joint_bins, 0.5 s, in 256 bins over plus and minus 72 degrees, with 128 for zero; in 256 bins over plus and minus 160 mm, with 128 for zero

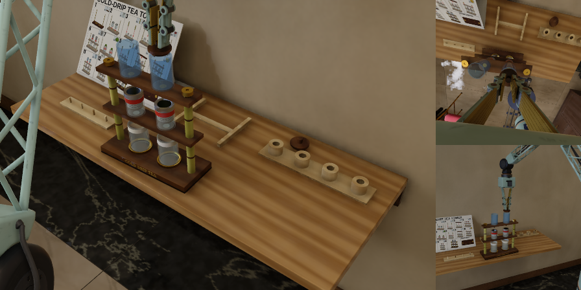R joints -11 33 92 3 60 22, 784 164 419, -10 2 -99, -21 -98 0, 16. Torso joints 162. Base. Camera -164 -387 957, 72 30 -63, 39 -92 0

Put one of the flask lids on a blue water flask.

128 129 129 128 126 128 12 128 128 128 128
